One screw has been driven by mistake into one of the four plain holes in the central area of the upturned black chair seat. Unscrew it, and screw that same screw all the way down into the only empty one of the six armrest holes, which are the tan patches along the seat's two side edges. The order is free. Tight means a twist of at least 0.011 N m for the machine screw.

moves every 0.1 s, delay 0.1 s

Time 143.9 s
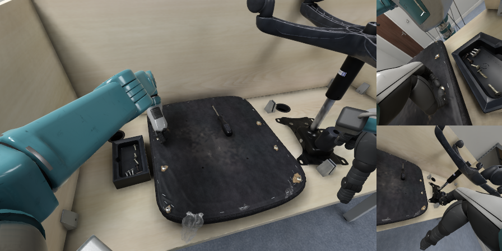C544 R562560290500600500552500586096t515488623i521606624m504606625e612517231 L472630368501600501449500586001t519466606i519444607m507456567e466553328

Lt500502500i500498500
Lt500503500i500497500
Lt500504500i499496500
Lt500501500i499496500m500500501
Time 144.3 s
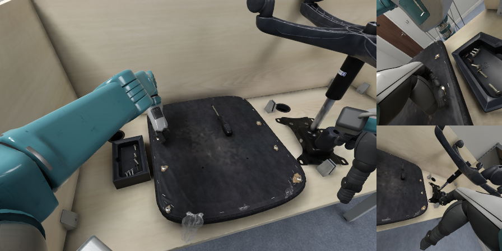C544 R562560290500600500552500586096t515488623i521606624m504606625e612517231 L472630368501600501449500586005t519468606i519441607m507456567e465554328

Lm500500504
L499500500500493501500t499500500i500498500m500500505
L498501500499480501500m500500504
L498501501499469500500
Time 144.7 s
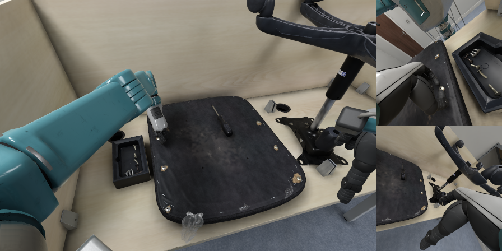C544 R562560290500600500552500586096t515488623i521606624m504606625e612517231 L472630368500600501443500582007t518469606i518437607m507457572e467552328

L498501501500465500500
L498500501500474500500
L499500500500488500500i499499501
hold
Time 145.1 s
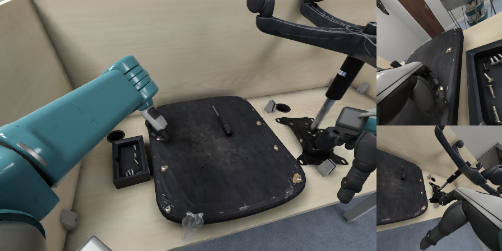C544 R562560290500600500552500586096t515488623i521606624m504606625e612517231 L471630368500600500415500552008t518470606i518437607m507457573e469546328

Lm500500501
hold
hold
hold
L501501500500477500500m500500501
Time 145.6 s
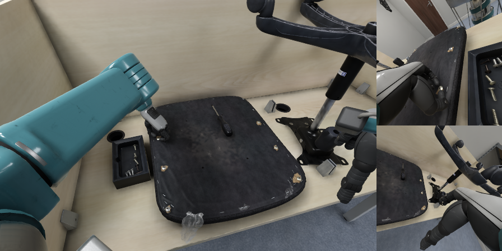C544 R562560290500600500552500586096t515488623i521606624m504606625e612517231 L471630368500600500414500552008t518470606i518437607m507457573e470546328

L502501500500454500500t500498499i500502499m499500500
L501501500500444500500t500495499i500504499m500500497
L499501501500443500500i501504499
L498501501500443500500t500501501i500499501m500500501
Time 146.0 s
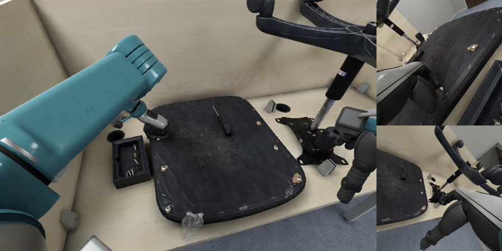C544 R562560290500600500552500586096t515488623i521606624m504606625e612517231 L471630369500600501402501479003t517467605i518440606m506457571e476534326

L499501499500444500500i499497502
L499501499500444500500e518477488
L498501499499444500500i499497502
L498502499499444500500e532492479
